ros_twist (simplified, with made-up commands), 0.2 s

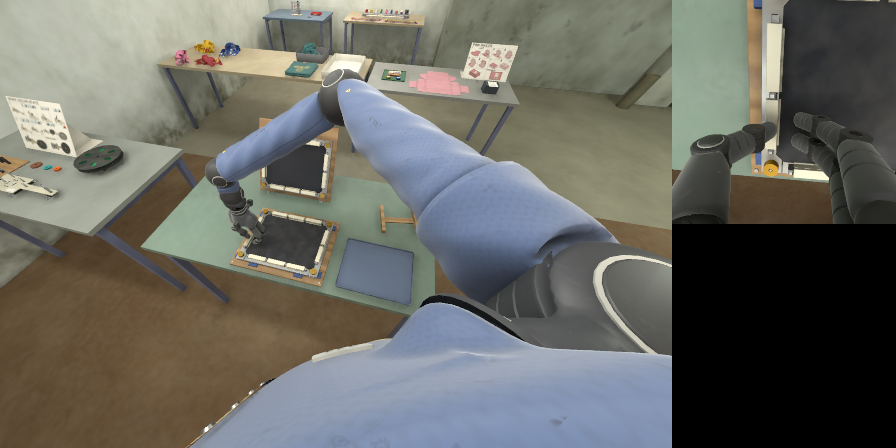R 771 92 63, 3 3 -100, -61 -79 -4, 20, tips 0 -21 174, 15 22 178, -15 21 178. Base. Camera 123 -33 873, 56 -24 -80, -39 -92 0

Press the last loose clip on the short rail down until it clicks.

twist: {linear: {x: 0.001, y: -0.001, z: 0.054}, angular: {x: 0.00, y: 0.00, z: 0.00}}
gripper: {position: 0.035}
thumb: {thumb_x: 0.000, thumb_y: -0.037, thumb_z: 0.006}
index: {index_x: 0.000, index_y: 0.027, index_z: -0.001}
middle: {middle_x: 0.000, middle_y: 0.032, middle_z: 0.000}
cmd_vel: {linear: {x: 0.000, y: 0.000}, angular: {z: 0.00}}
